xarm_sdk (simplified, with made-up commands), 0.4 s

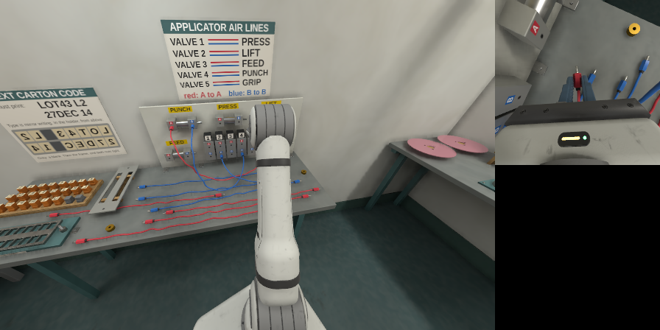R 599 -362 79, 11 -48 -87, -97 -22 0, 15. Base. Head -29 37. Camera 0 107 601, 70 -39 -60, -49 -87 0
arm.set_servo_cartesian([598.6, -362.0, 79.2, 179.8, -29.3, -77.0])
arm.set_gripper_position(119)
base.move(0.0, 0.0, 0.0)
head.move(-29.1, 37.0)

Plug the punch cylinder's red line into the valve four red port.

arm.set_servo_cartesian([591.3, -320.7, 117.9, 179.8, -28.7, -61.0])
arm.set_gripper_position(0)
base.move(0.2, 0.0, 0.0)
